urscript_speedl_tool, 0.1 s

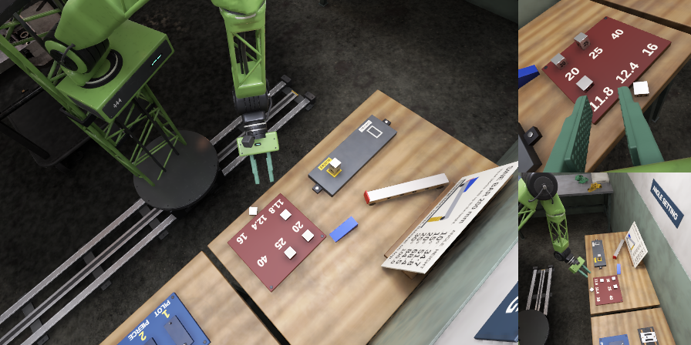R -101 835 372, 9 56 -82, -99 1 -11, 30. Base. Camera 931, -13 89 43, 99 14 0

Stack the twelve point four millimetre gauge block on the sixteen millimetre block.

speedl(in_tool([-0.045, 0.116, 0.131, -0.32, -0.03, 0.13]), a=5)
rq_move(181)
set_base([0.000, 0.000, 0.00])
